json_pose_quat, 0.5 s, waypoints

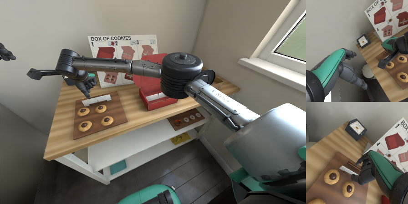R 614 125 85, -1 -1 -100, 100 9 -1, 20, tips 15 22 124, 15 71 125, 6 44 74, -9 40 66, -21 39 60. L 544 278 283, 1 -1 -100, -100 0 -1, 96, tips 15 12 123, 21 -106 124, 4 -106 125, -13 -107 122, -28 -104 102. Base. Camera 144 -30 430, 65 -27 -71, -34 -94 5
{"right": {"position": [0.614, 0.125, 0.085], "rotation": [0.001, -0.675, -0.738, 0.004], "gripper": 0.020, "thumb": [0.015, 0.022, 0.124], "index": [0.015, 0.071, 0.125], "middle": [0.006, 0.044, 0.074], "ring": [-0.009, 0.040, 0.066], "little": [-0.021, 0.039, 0.060]}, "left": {"position": [0.544, 0.278, 0.283], "rotation": [0.001, -0.707, 0.707, -0.005], "gripper": 0.096, "thumb": [0.015, 0.012, 0.123], "index": [0.021, -0.106, 0.124], "middle": [0.004, -0.106, 0.125], "ring": [-0.013, -0.107, 0.122], "little": [-0.028, -0.104, 0.102]}, "base": [0.000, 0.000, 0.000]}

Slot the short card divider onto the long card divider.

{"right": {"position": [0.614, 0.122, 0.049], "rotation": [-0.001, -0.675, -0.738, 0.003], "gripper": 0.013, "thumb": [0.015, 0.029, 0.124], "index": [0.015, 0.066, 0.125]}, "left": {"position": [0.543, 0.278, 0.284]}}
